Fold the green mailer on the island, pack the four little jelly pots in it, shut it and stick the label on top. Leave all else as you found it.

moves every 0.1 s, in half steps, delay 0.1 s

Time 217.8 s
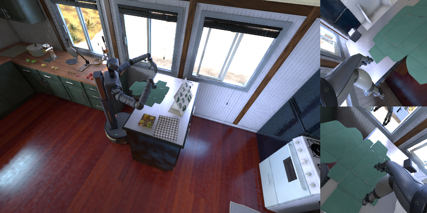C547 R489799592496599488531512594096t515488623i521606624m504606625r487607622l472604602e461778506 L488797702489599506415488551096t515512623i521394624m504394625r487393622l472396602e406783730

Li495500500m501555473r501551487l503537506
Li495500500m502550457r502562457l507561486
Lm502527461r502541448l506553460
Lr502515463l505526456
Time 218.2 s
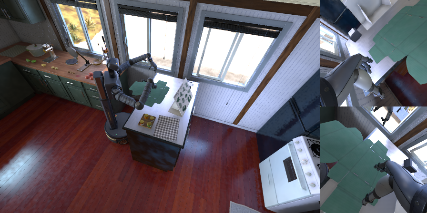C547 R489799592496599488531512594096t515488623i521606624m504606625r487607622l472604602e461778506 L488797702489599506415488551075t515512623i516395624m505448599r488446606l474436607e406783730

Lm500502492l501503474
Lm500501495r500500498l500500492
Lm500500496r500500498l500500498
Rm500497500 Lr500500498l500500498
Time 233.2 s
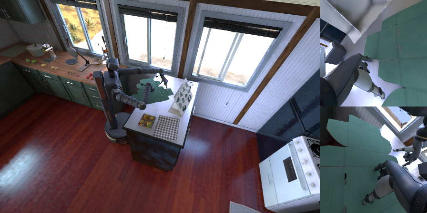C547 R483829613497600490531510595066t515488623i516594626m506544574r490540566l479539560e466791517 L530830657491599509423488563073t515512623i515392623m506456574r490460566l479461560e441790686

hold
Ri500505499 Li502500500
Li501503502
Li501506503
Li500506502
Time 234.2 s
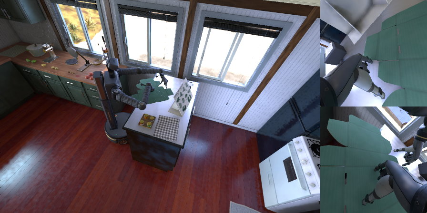C547 R483829613497599490530510595066t515488623i516594626m506544574r490540566l479539560e466791517 L530830656491599508423488563069t515512623i516400625m506456574r490460566l479461560e441790686

Li500504501
Ri500503500 Li500505501
hold
Li500505501
Li500505501
Ri500503499
Li500505501
Ri500504499 Li500505501
hold
R500512500 Li500505501
Ri500503500
hold
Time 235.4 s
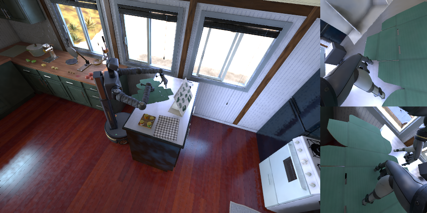C547 R483829613497599490530510595066t515488623i515594626m506544574r490540566l479539560e466791517 L530829656491599507423489563067t515512623i515404626m506456574r490460566l479461560e441790686

hold
R519486491494506502500 L488478492501502502500e493488517
R541464483494510502500 L470456478501506502500
R564464474498510501500i500506499 L452462460500508500500i500493499
R579484463500508500500i500508498 L435486443500506500500i500488498
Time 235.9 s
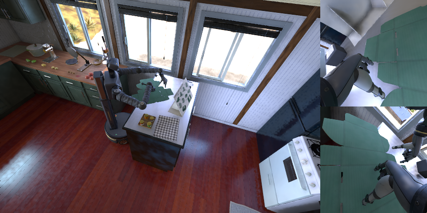C547 R487825612496599489534512593068t515488623i516597626m506544574r490540566l479539560e467789517 L527825654491599508425488565065t515512623i515408627m506456574r490460566l479461560e440789689

R588498458499508498500i500507498 L429500437500506500500i500489497
R589504460499508498500 L434504438501506502500
R591502461500508500500 L441510447500506503500i500497499e489512518
R588500461500508500500 L451514458498504501500
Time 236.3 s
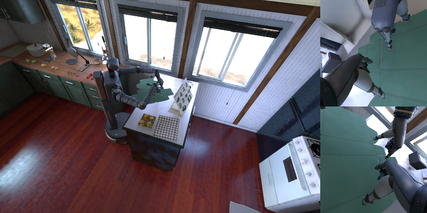C547 R506824603495599489540512591071t515488623i515604624m506544574r490540566l479539560e466788516 L512823641492599509428488568070t515512623i515398625m506456574r490460566l479461560e436793696

R588500461499510498500 L472508477
R589502460499510498500
R589502460500508500500e511488525
R585504461500508500500
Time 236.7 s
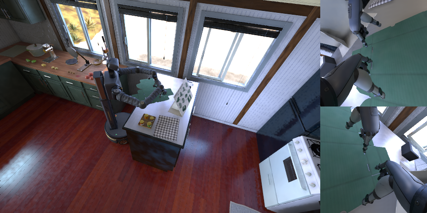C547 R525824595494599489546513588071t515488623i515604624m506544574r490540566l479539560e468788520 L506825635492599509429488569071t515512623i515395624m506456574r490460566l479461560e435795698

R576508466500508497500 L500500500
R562512473500508497500
R534510484
hold
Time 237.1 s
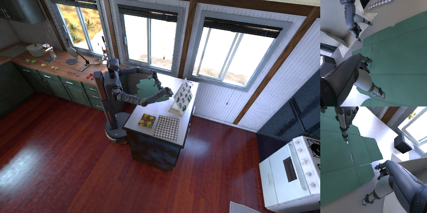C547 R542826587493599490551512585071t515488623i515604624m506544574r490540566l479539560e470787527 L506825635492599509429488570071t515512623i515395624m506456574r490460566l479461560e435795698

R500500500
hold
hold
hold
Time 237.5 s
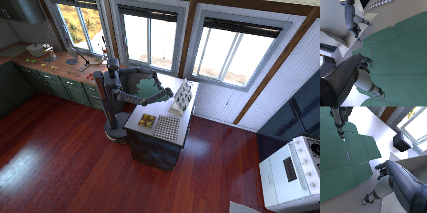C547 R543826586493599490551512585071t515488623i515604624m506544574r490540566l479539560e471787528 L506825635491599509429488570071t515512623i515395624m506456574r490460566l479461560e435795698

R500514500 L500512500
R500524500 L500520500
R500522500 L500522500
R499514498 L500518500
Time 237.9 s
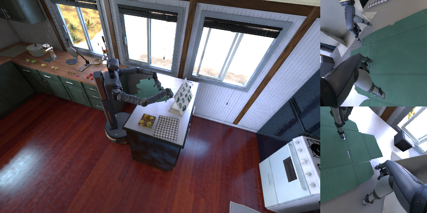C547 R543829586494599490551512585071t515488623i515604624m506544574r490540566l479539560e471788528 L506828635491599509429488570071t515512623i515395624m506456574r490460566l479461560e435796698

R489506496 L500510500
R479506491 L498506501
R477504483 Li500499500
R476504478498502501500i501500500
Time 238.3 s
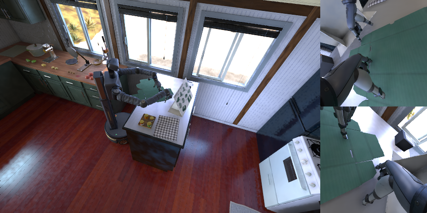C547 R541830585494599490551511585073t515488623i514607623m506544574r490540566l479539560e470790525 L506829635492599508429489570072t515512623i515394624m506456574r490460566l479461560e435798698

R472504474
R467504471i501498501
R461504470500502503500
R458504470i502497502
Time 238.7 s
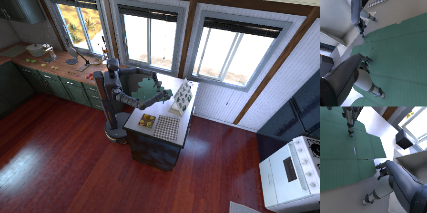C547 R534830580494599490553511584073t515488623i514608623m506544574r490540566l479539560e466791516 L506829635492599508429489570072t515512623i516394624m506456574r490460566l479461560e434798699

R454502471i502495502 Li499500500
R448502473498500501500e471492451
R444502477i502494503
R439502481i503493503 Li498500500
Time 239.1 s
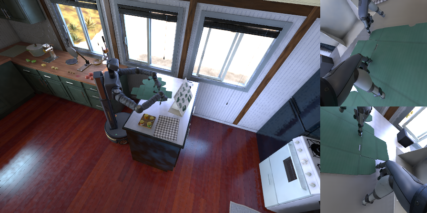C547 R524830574494599490554511584074t515488623i514609622m506544574r490540566l479539560e460791505 L506829635492599508429489570072t515512623i516394624m506456574r490460566l479461560e435798699

R437502485
R437502488i502494502
R437504494i502494502
R436504500
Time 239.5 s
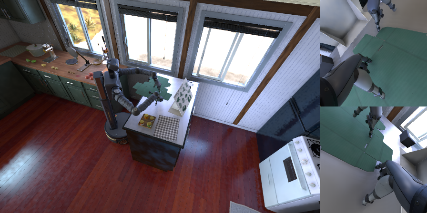C547 R510830571494599490554511584072t515488623i515606624m506544574r490540566l479539560e452790495 L506829635492599508429489570072t515512623i515394624m506456574r490460566l479461560e435798699

R436504505498496504500
R438504511498494504500
R442504516498492501500
R446504517498492501500 Li500499500
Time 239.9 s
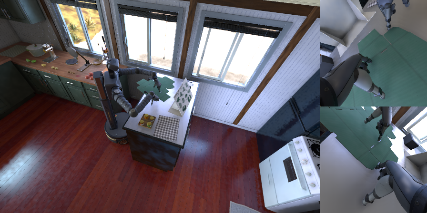C547 R497830572494599490552511585072t515488623i515605624m506544574r490540566l479539560e447790490 L506829635492599508429489570072t515512623i515395624m506456574r490460566l479461560e435798699

R452504521498492504500
R454504524498492504500
R460504527i503497501
R464504526498494501500i503498501e508496506 Li501497499
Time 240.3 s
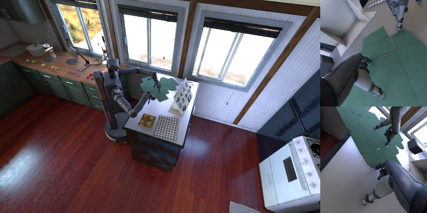C547 R487830576495599490548511587071t515488623i514603624m506544574r490540566l479539560e445790488 L506829635492599508429489570071t515512623i514396624m506456574r490460566l479461560e435798699

R471504525498492501500i503499500
R477504522497492503500i504500500
R487506516i504501500 Li501496499
hold
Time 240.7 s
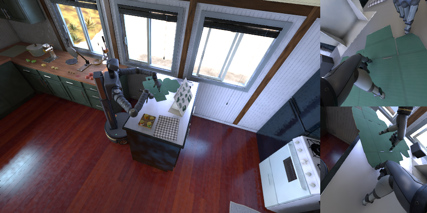C547 R481830581495599489545512589070t515488623i515602624m506544574r490540566l479539560e446789490 L506829635492599508429489570071t515512623i515396624m506456574r490460566l479461560e435798699

R500506503500498503500i503500500
Ri503499501 Li501497499
Ri503498501
Ri503497501
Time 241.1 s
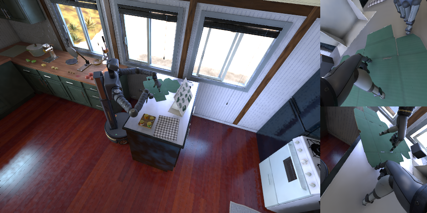C547 R480830581495599490545511589070t515488623i515602625m506544574r490540566l479539560e447789490 L506829636492599508429489570072t515512623i515394623m506456574r490460566l479461560e435798699

Ri503496501
R500504503i503496501 L502504499t500498500i501500500
R505478509498496501500i503495502 L500490500500494497500t500490501i500510502
R513444521498494501500i503494502 L498470501498482491500t500487501i500514502
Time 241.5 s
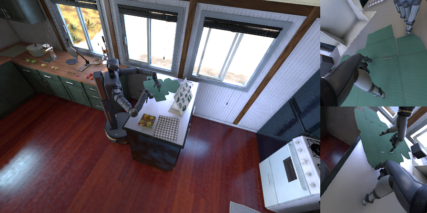C547 R480829582495599490544511589069t515488623i516600625m506544574r490540566l479539560e447789490 L506829636492599508429489569070t515511623i515394624m506456574r490460566l479461560e435798699

R531444545500490500500i500501500 L489464509498476489500t500487499i499517497
R544474570504486499500i498507498 L477470520497474487500t500488493i500513492
R553498586506484498500i497509498 L471484528497474487500t501487485i501513483
R556506589504482499500 L468494533497474487500t500489485i501510486
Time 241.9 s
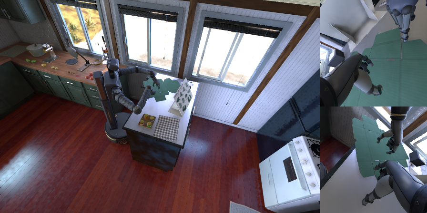C547 R488821593496600491537510592070t515488623i517602625m506544574r490540566l479539560e455788499 L503823638501600505417498555042t515493620i515416619m506456574r490460566l479461560e432797704

R556506586504482499500e549504582 L463496534497474487500t500490489i500504492
R555506585506482498500e542504583 L461496534497474487500t500495495i500503498
R555504585507482496500e538504586 L461496534497474487500t501494498l500500499
R555506585507484496500 L461498534498474489500t500499500i500501500
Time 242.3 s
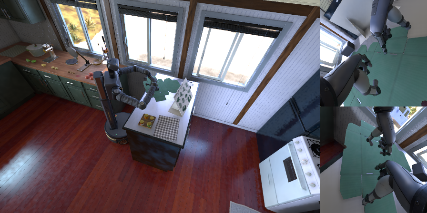C547 R500822612497600494523506597071t515488623i515603624m506544574r490540566l479539560e467790517 L495822645510599504408508538026t516481607i516424608m506456574r490460566l479461560e423799714

R555506585506484498500 L462500533498474489500t500498500i500504499m500500499r500500499
R552506582506484498500 L461500528497474487500t500502500i500501500m500501500
R546504571505486496500 L460504521497474487500
R537504555505490496500 L459506514498474489500t500501500e481506514
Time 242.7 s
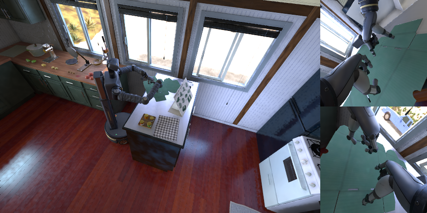C547 R512824630498600498511502599071t515488623i515603624m506544574r490540566l479539560e473791538 L487822652519598504403518518023t516480606i516426608m506457574r490460566l478461559e415801721

R523502533503494497500 L458508507498474489500r500500501
R509500511 L457510503497474487500m500499500
R503498500502500499500 L455514494497474487500
L454518490498474489500
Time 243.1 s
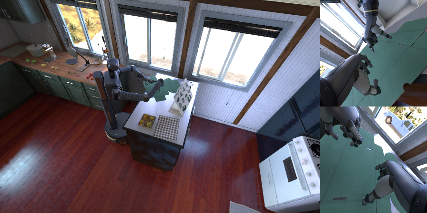C547 R516824637499600499507501600071t515488623i515603624m506544574r490540566l479539560e474791548 L478824654528596506404528498024t516481607i516426608m506457574r490460566l478461559e411804723

L456520485498474489500
L456518485497474487500
L456518485498476489500
R499500498 L459516486498476489500e524526466
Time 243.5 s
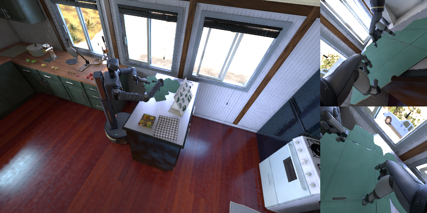C547 R516824637500600500508500600071t515488623i515603624m506544574r490540566l479539560e474791548 L469827651536593510410537479024t516481607i516426608m506456574r490460566l478461559e414811719

L472510489499484493500
L488506495500494497500
hold
L500500500
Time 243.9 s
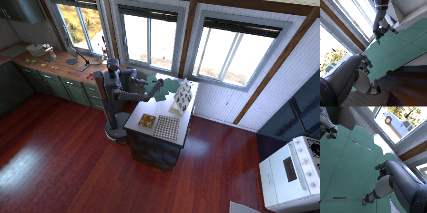C547 R516824636500600500508500600071t515488623i515603624m506544574r490540566l479539560e474791548 L464829649539591513414541470024t516481607i516426608m506456574r490460566l478461559e417815714

hold
R500516500
R502538499500502500500
R500542497
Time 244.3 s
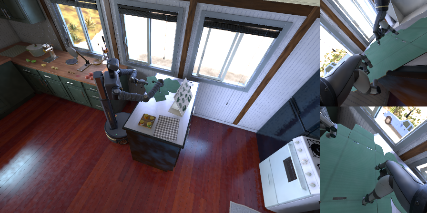C547 R516826636500600500508500600071t515488623i515603624m506544574r490540566l479539560e474792548 L464829649539591513414541470024t516481607i516426608m506456574r490460566l478461559e417815714

R500530500
R500526500
R499532498i500502499
R500536500i500503499e497510497
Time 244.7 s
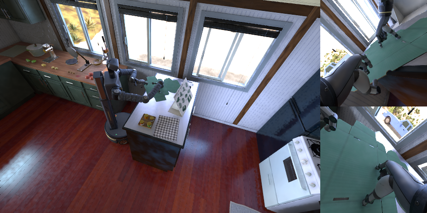C547 R516831636500600501508499600072t514486622i515604624m506544574r490540566l479539560e473795547 L463829649539591513414541471024t516481607i516426608m506456574r490460566l478461559e417815714

R502536499i501503499
Rt502503501i502504499
Rt503504502i502504499
hold
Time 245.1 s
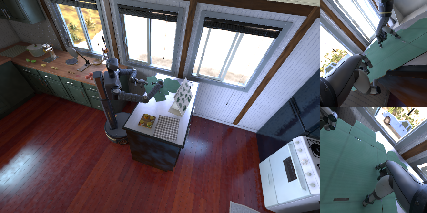C547 R515831637501600501509499600074t514486622i514604624m506544574r490540566l479539560e473795547 L463829649539591513414541471024t516481607i516426608m506456574r490460566l478461559e417815714

L508514503
Rt503504502i502504499 L510532505
L512540505501502502500
L517536507
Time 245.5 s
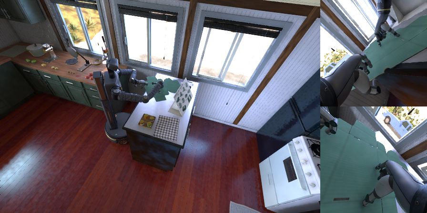C547 R516831636501600501509499600073t514486622i515605624m506544574r490540566l479539560e473795547 L464833649539591513414541471024t516481607i516426608m506456574r490460566l478461559e415816714

Rt504505502i503504499 L523522509
L532508509498500501500
L532494509498500504500
Rt504505502 L521484509497500508500
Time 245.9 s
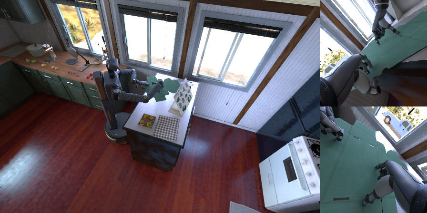C547 R516831636501600501509499600073t515487623i515605624m506544574r490540566l479539560e473795547 L468837651538591513413541471024t516481607i516426608m506456574r490460566l478461559e413817716

Rt504506502 L512474505493500517500e514476501
L512468505491500523500e520470499
L518466506491500526500t500499499
L524464506491500529500
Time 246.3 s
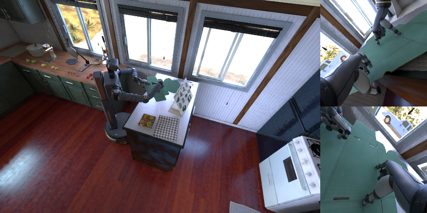C547 R516831636501600500509500600073t515487623i515606624m506544574r490540566l479539560e473795547 L470831652526596509409527470026t516482607i516426608m506456574r490460566l478461559e416813716

L529462509492500525500
L535462510493500517500e517462498
Rt504506502 L542466512495500510500t501498498e515450503
Ri502503499 L547470515e513456502
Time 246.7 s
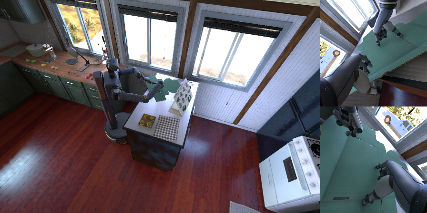C547 R516831636501600500509500600073t515487623i515606624m506544574r490540566l479539560e473794547 L475823653511599504406512469026t516482607i516426608m506456574r490460566l478461559e420807715

L551478517t501497498
Rt504507502 L557484517t501497498
L561498519
L561514519t501498498
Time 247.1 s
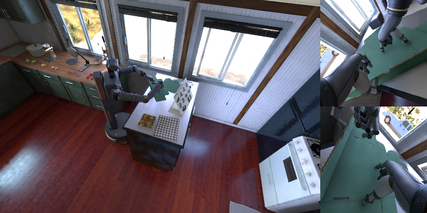C547 R516831636501600500509500600073t515487623i515606623m506544574r490540566l479539560e473794547 L485819656510599503406511469025t517481606i516426608m506456574r490460566l478461559e422801715

L557528517
L549538513
Ri502502499 L537538513
L528534508t501500500
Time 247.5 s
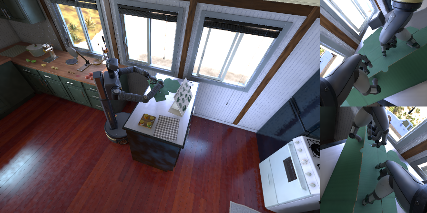C547 R516831636501600500509500600073t515487623i515606623m506544574r490540566l479539560e473794547 L496824659510599503406511469023t517479605i516426608m506456574r490460566l478461559e423802714

Rt504507502 L518526506
Ri503501500
Ri503500500 L497506500t502500501
Rt506507502i504498501 L474482494t503500501e498486507
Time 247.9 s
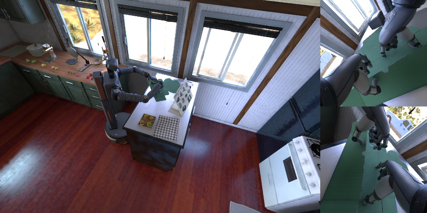C547 R515831636501600500509500600073t514488623i514607622m506544574r490540566l479539560e473794548 L497825659511599503406511469023t517479605i516426608m506456574r490460566l478461559e423803713

Ri503497501 L465464493502504490500t503501501e490482516
Ri502495502 L467456499504512478500e477488528
Ri502493503 L470458502505516469500e466494534
Rt504507501i502490503 L473460502504518468500
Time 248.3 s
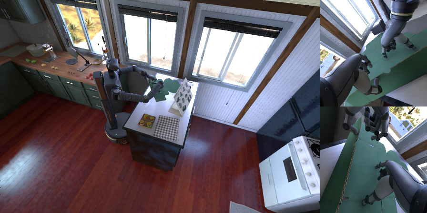C547 R516831636501600500509500600074t515487622i516607623m506544574r490540566l479539560e473794548 L490816658522598504406522475024t520480606i516426608m506456574r490460566l478461559e420801717

Rt504506501i502489503 L473466505504518470500t498500500e458508534
Ri502488503 L474472509503520473500t497500500e451514535
Rt504505501i502486504 L478482511501526480500t497500500
Rt503505501i501486504 L482490513498532489500t498500500
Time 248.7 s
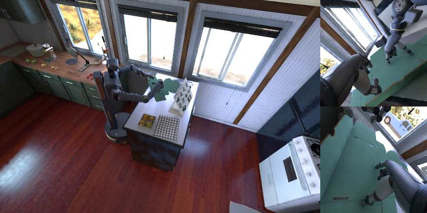C547 R516831636501600501509499600073t516486622i516606623m506544574r490540566l479539560e473794547 L484808659543590502410543489024t518480606i516426608m506456574r490460566l478461559e411802725

L483498517496536493500
Rt503506501 L483500517495536494500
L483502517495536494500
L484502519495536494500
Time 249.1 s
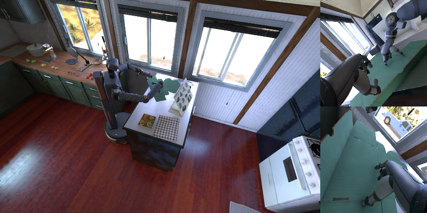C547 R516831637501600501508499600074t515485622i515604624m506544574r490540566l479539560e473795547 L479807662548587488414549512024t517480606i516426608m506456574r490460566l478461559e395801734

L484502519495536494500
Rt503507502 L483504517495536494500
Rt503506501 L484504519496538495500
L484502519496538495500
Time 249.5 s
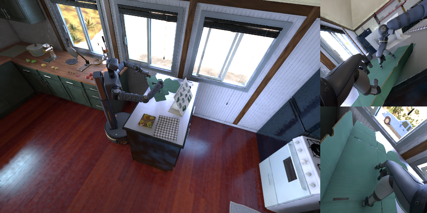C547 R516831637501600501508499600074t515485621i515604624m506544574r490540566l479539560e473795547 L474807665546584473422553533024t517480606i516426608m506456574r490460566l478461559e378797740

L487500519496534493500
L489502518496532493500
L487504516496534495500e486518499
L485504516495536494500e493530495
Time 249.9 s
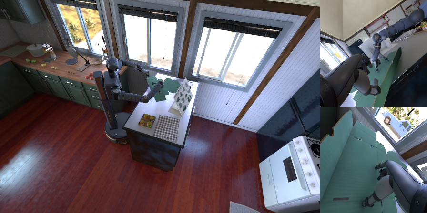C547 R516831637501600501508499600074t515485621i515604624m506544574r490540566l479539560e473795547 L470806668542581460436558550024t517480606i516426608m506456574r490460566l478461559e370793742

L489502512495530494500
L497500505
Rt502507502 L503502500500504500500
hold
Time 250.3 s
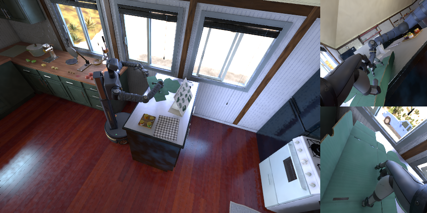C547 R516831637501600501508499600074t515485621i515604624m506544574r490540566l479539560e473795547 L468806670537579451446561558024t517480606i516426608m506456574r490460566l478461559e369798741

Ri502487503
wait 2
L508504503
L510506502
hold
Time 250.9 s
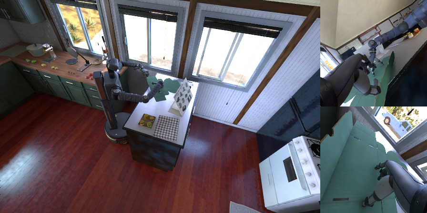C547 R516831637501600501509499600074t515485621i515604624m506544574r490540566l479539560e473795547 L468806670537579451447561558024t517480606i516426608m506456574r490460566l478461559e369798741

hold
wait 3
L495508510499516498500
L487512516496532495500
L484514519495536494500
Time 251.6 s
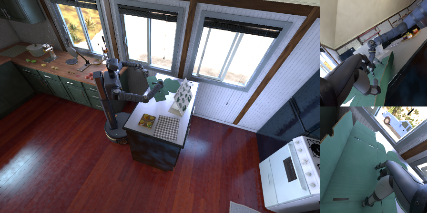C547 R516831637501600501509499600074t515485621i515604624m506544574r490540566l479539560e473795547 L467807670536579450450562561024t517480606i516426608m506456574r490460566l478461559e369799741

L483514517496536493500
L483512517496538493500
Rt502507501 L486516517498536494500
L502534511499522498500
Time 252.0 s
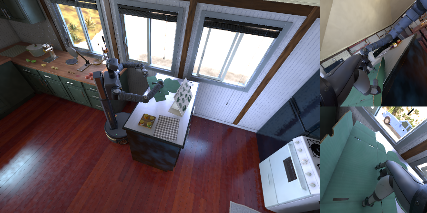C547 R516831637501600501509499600074t515485621i515604624m506544574r490540566l479539560e473795547 L462809674525575439472566569024t517480606i516426608m506456574r490460566l478461559e372805739

L518548508
L525548508
L525536508
L535518510e526504493
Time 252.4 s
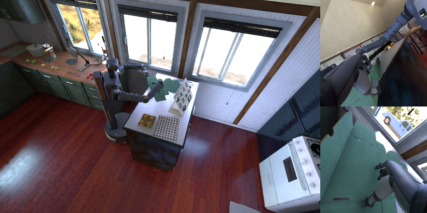C547 R516831637501600501509499600074t515485621i515604624m506544574r490540566l479539560e473795547 L463817676519574436479567571024t517480606i516426608m506456574r490460566l478461559e377810737

L546500513
L557488511
L564488503
L562486486
